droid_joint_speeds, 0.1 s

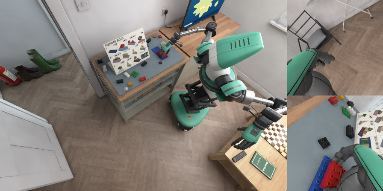R joints 94 134 -88 133 105 -42 -29, 339 -448 44, 8 -6 -100, 94 34 5, 57, tips 15 11 125, 24 84 125, 7 84 125, -10 43 56, -22 42 51. L joints 95 145 -43 131 104 -83 33, 244 500 265, 0 1 -100, -77 -64 0, 96, tips 15 12 123, 21 -106 124, 4 -106 125, -13 -107 122, -28 -104 102. Torso joints 144. Base. Camera 865 476 1054, -16 -44 -88, -96 26 4

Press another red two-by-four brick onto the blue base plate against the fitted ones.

[-0.08, -0.19, 0.10, -0.17, 0.11, -0.24, 0.09, 0.56, 0.000, 0.000, 0.000, 0.000, 0.000, 0.000, 0.000, 0.000, 0.000, 0.000, 0.000, 0.000, 0.000, 0.000, 0.000, -0.01, -0.01, 0.01, 0.00, 0.00, 0.00, 0.01, 0.00, 0.000, 0.000, 0.000, 0.000, 0.000, 0.000, 0.000, 0.000, 0.000, 0.000, 0.000, 0.000, 0.000, 0.000, 0.000, 0.000, 0.000, 0.000, 0.00]
